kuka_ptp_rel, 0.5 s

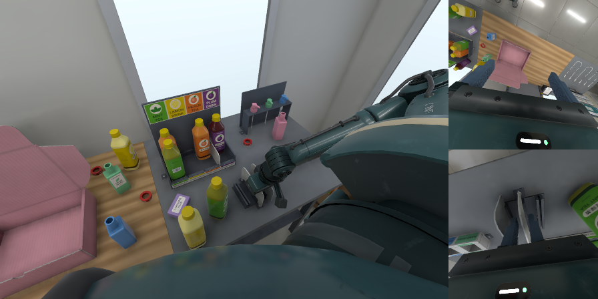R joints 79 81 -126 127 40 -51 76, 306 -347 69, 24 -4 -97, 17 99 0, 22. L joints 168 33 -147 67 -38 115 -167, 382 337 664, 0 0 -100, 0 100 0, 110. Torso joints 496. Base. Head -36 46. Camera 94 -48 625, 56 -41 -72, -59 -81 0

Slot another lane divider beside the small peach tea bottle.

R: PTP_REL {A1 -0.19, A2 -0.16, A3 -0.06, A4 -0.17, A5 -0.25, A6 0.18, A7 0.20}
R: GRIP(1.2)
